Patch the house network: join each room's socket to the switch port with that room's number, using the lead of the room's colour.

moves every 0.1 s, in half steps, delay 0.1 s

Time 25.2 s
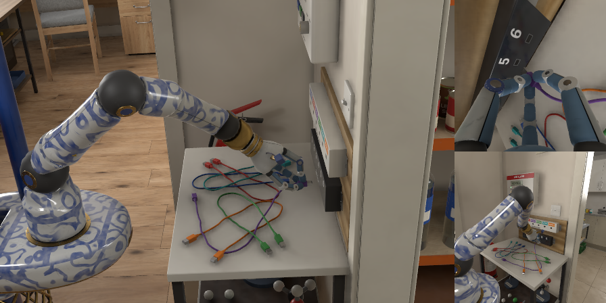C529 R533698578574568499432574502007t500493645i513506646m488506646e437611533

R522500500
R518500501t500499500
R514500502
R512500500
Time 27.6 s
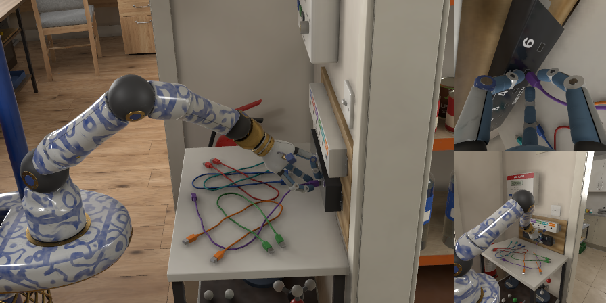C529 R540698578574567498433575503024t500481646i518510647m482510647e441615534

R479510495495494485500t500499500
R477510498497492482500
R488504500498496490500
hold
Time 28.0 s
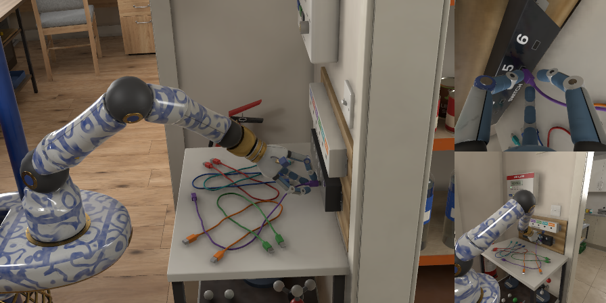C529 R537700578580560499440580499024t500480646i518510647m482510647e440615532

hold
Rt500504500i496497500m505498500
hold
Rt500504500i495497500m505498500
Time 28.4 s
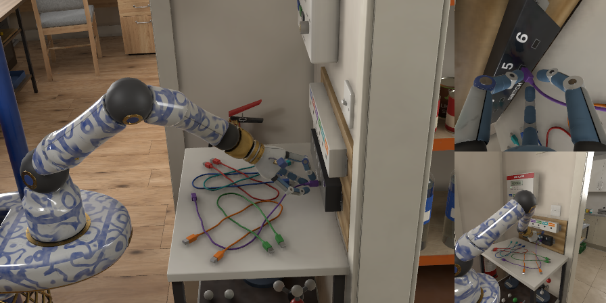C529 R536700578581559499441581499020t500482646i516509647m484509647e440615531

Rt500504500i495498500m505497500
Rt500504500i495498500m505497500
Rt500504500i496498500
Rt500505498i493495496m508495496
